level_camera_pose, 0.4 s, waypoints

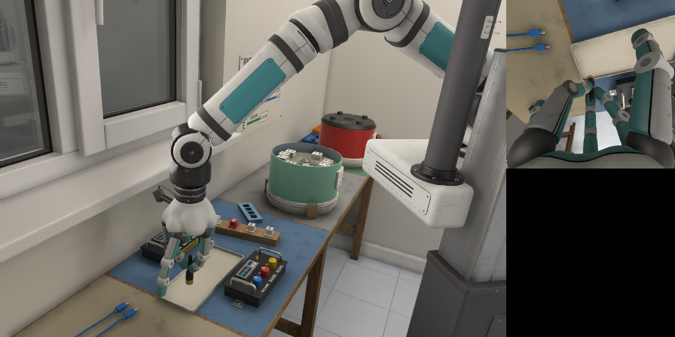R -97 479 668, 0 100 0, 100 0 -9, 4, tips 0 -9 147, 90 -29 145, 6 9 148, -7 9 147, -90 -29 145. Base. Camera 579, 2 37 93, 100 -7 0
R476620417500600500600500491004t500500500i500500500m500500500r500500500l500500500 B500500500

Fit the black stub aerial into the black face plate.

R494618433500600500599500485000t500510494m494490494r505494496l501500500
